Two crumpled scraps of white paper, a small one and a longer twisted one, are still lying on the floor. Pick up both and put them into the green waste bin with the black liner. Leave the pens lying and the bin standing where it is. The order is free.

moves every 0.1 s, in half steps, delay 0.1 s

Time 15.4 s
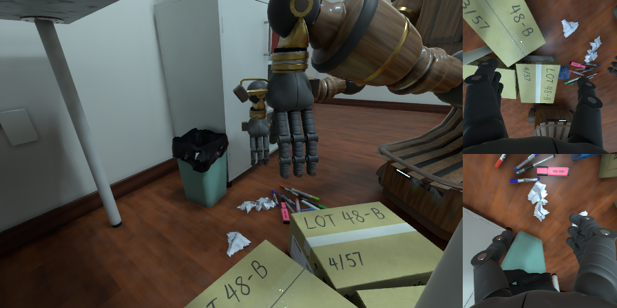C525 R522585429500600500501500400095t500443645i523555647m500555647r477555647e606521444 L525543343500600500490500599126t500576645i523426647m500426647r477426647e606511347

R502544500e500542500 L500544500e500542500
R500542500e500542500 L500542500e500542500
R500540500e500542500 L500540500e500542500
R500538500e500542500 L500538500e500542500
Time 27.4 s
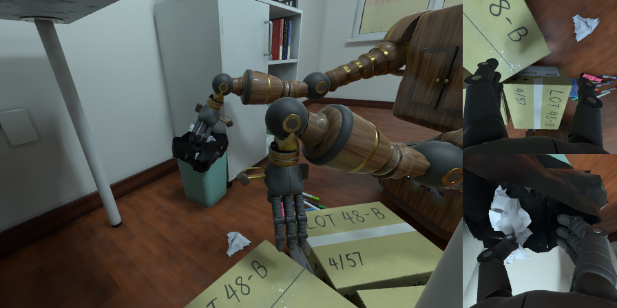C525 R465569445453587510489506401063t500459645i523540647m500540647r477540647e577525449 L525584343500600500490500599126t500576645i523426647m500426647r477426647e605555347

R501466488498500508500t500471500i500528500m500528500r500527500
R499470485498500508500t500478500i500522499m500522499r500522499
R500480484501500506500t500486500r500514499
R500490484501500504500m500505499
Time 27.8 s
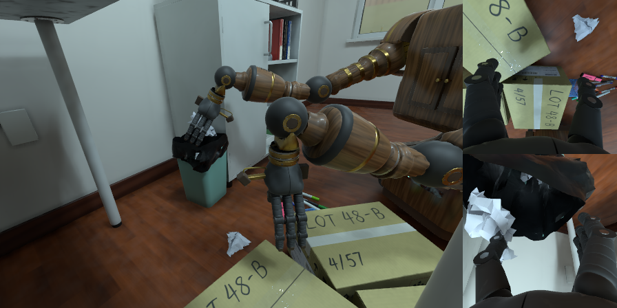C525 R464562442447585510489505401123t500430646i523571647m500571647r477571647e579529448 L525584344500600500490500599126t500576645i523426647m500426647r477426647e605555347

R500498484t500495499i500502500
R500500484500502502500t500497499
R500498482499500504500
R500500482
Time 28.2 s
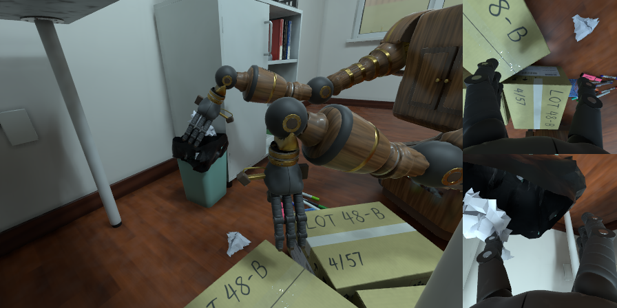C525 R464562439446583510488505401126t500425645i523574647m500574646r477574646e579529446 L525584344500600500490500599126t500576645i523426647m500426647r477426647e605555347

R500498484
R497498487
R498500491 L498500501
R499500496
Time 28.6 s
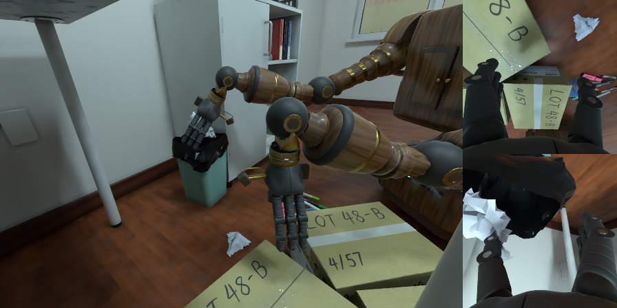C525 R464562435445583510488504401126t500425645i523574647m500574646r477574646e579529444 L525584343500600500490500599126t500576645i523426647m500426647r477426647e606555347

hold
hold
hold
hold
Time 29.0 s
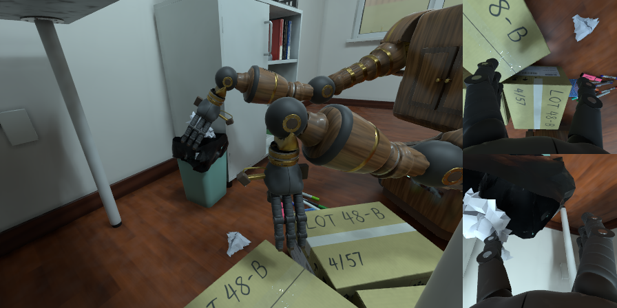C525 R464562435445583510488504401126t500425645i523574647m500574646r477574646e579528443 L525584344500600500490500600126t500576645i523426647m500426647r477426647e605555347

R501498496
hold
R503498497
R502498499
hold
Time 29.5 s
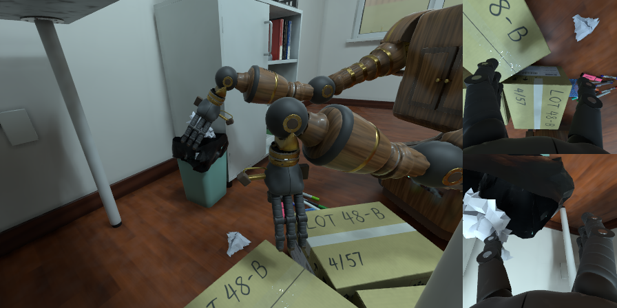C525 R464562434445583510488504401126t500425645i523574647m500574646r477574646e579528443 L525584343500600500490500599126t500576645i523426647m500426647r477426647e606555347

hold
Rt500499500m500501500
Rt500494497i500505497m500506497r500505497
Rt500485491i500515492m500515492r500515492
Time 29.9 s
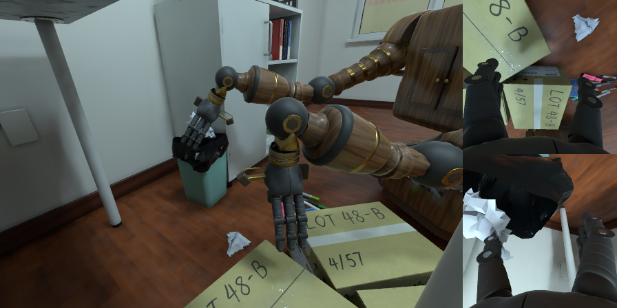C525 R464562434445583510488504401126t500424645i523574647m500574646r477574646e579529443 L525584343500600500490500599126t500576645i523426647m500426647r477426647e605555347

R500498500t500478484i500523486m500523486r500523486 L500498500
R499500498t500478483i500523485m500523485r500523485
Rt500484486i500516488
Rt500490491
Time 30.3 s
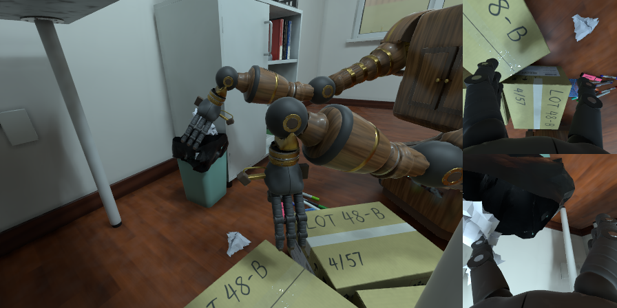C525 R464562434445583510488504401126t500407634i523594635m500594635r477594635e579528443 L525584344500600500490500599126t500576645i523426647m500426647r477426647e606555347

Rm500503497r500503497
L500500500
Rr500501499
hold
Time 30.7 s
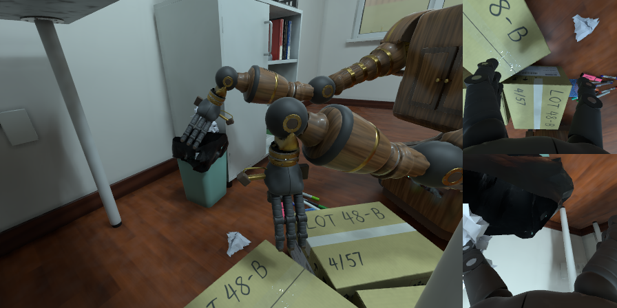C525 R464562434445583510488504401126t500398625i523602629m500601629r477601630e579528443 L525584343500600500490500599126t500576645i523426647m500426647r477426647e605555347

R500500500498502500500
R493510496491510504500
R484518490482516508500
R480526489475520509500 L500498500
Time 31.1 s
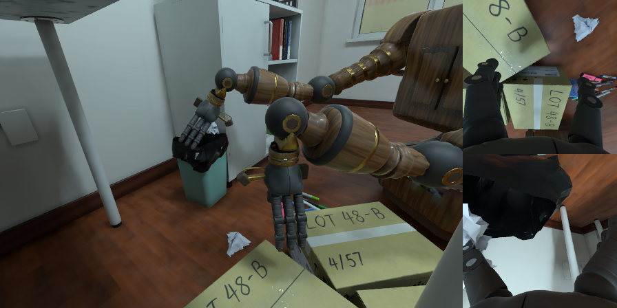C525 R463563433444582509484499401126t500398625i523602629m500601629r477602629e579528443 L525584344500600500490500599126t500576645i523426647m500426647r477426647e605555347

R479524491473522510500
R480530499473522512500
R481536510473524512500 L500500502
R486536517473522512500
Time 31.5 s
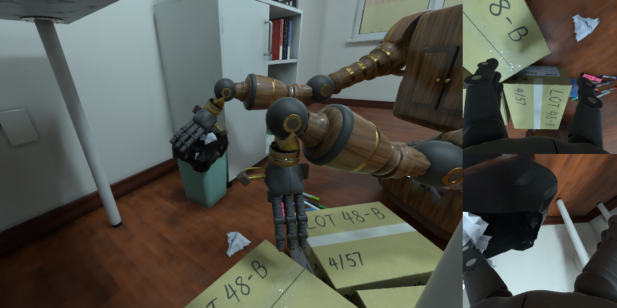C525 R458570432439579502469478408126t500398625i523602629m500601629r477602629e579527444 L525584343500600500490500599126t500576645i523426647m500426647r477426647e606555347

R493532521475518511500 L500500500
R504530526486510505500
R513520532
R519510531
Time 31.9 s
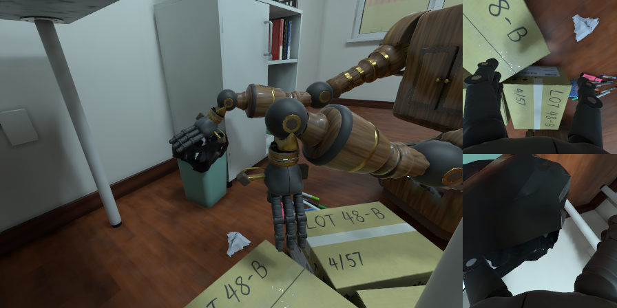C525 R458577437434576498460463416126t500398625i523602629m500601629r477602629e581533448 L525584344500600500490500600126t500576645i523426647m500426647r477426647e605555347

R520502529
R517496524 L500498498
R516492520
R514484509
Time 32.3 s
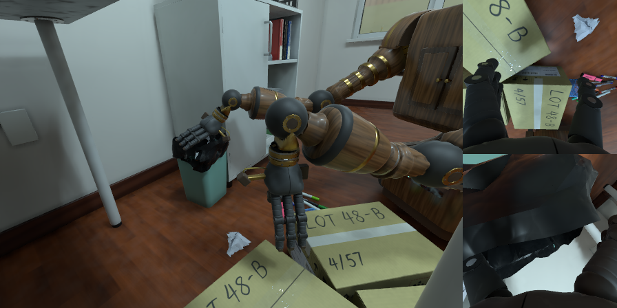C525 R462577443434575498460463416126t500398625i523602629m500601629r477602629e584542452 L525584343500600500490500599126t500576645i523426647m500426647r477426647e605555347

R512476501
R514470495
R512470493
R509470490500500500500 L500500498
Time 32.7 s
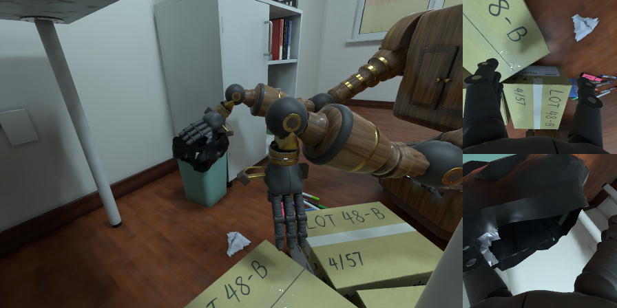C525 R465572444434575498460464416126t500398625i523602629m500601629r477602629e587545453 L525584344500600500490500600126t500576645i523426647m500426647r477426647e605555347

R507470489
R503482495
hold
hold
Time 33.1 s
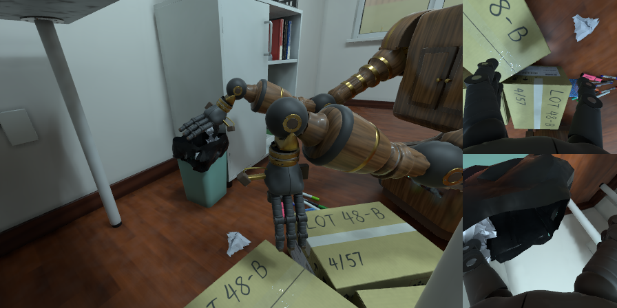C525 R466568442434575498460464416126t500398625i523602629m500601629r477602629e587545451 L525584343500600500490500599126t500576645i523426647m500426647r477426647e606555347

hold
hold
R501498504
R501498506
R501500504
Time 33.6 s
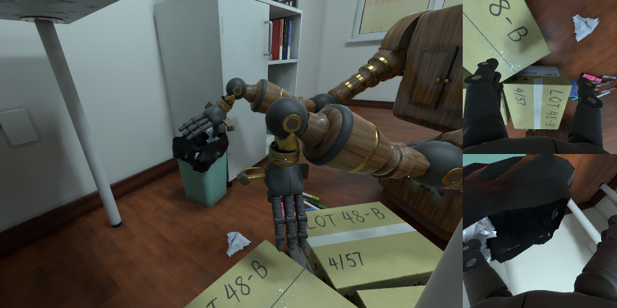C525 R466567442434575498460464416126t500398625i523602629m500601629r477602629e587545452 L525584344500600500490500599126t500576645i523426647m500426647r477426647e605555347

hold
hold
hold
R500498500 L498498500
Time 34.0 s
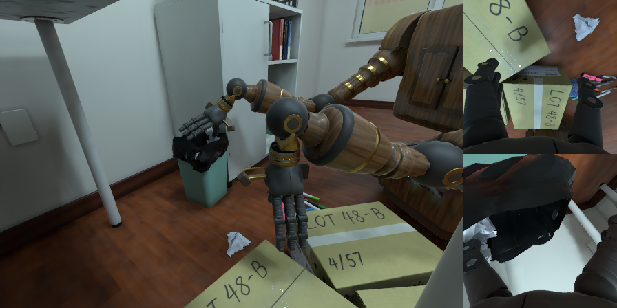C525 R466568442434575498460464416126t500398625i523602629m500601629r477602629e587545452 L525584343500600500490500599126t500576645i523426647m500426647r477426647e606555347

R500498502 L498500501
R500490502
R496476499
R488464499
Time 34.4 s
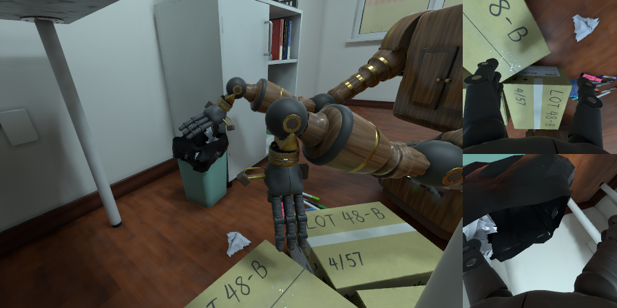C525 R466566443434575498460464416126t500398625i523602629m500601629r477602629e587545452 L525584343500600500490500599126t500576645i523426647m500426647r477426647e606555347

R479462501
R473468508
R470478515 L500498500
R476486515
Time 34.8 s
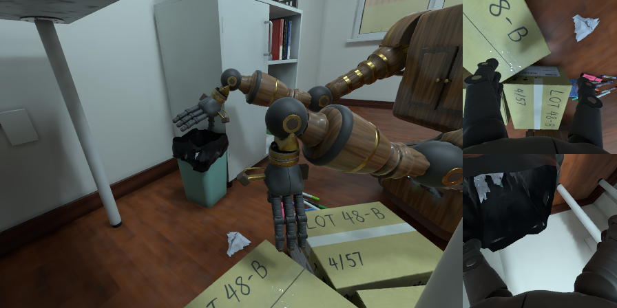C525 R460559443434575498460464416126t500398625i523602629m500601629r477602629e582538452 L525584343500600500490500599126t500576645i523426647m500426647r477426647e605555347

R490492508
R498498500 L500500498
R499500498
R499498496
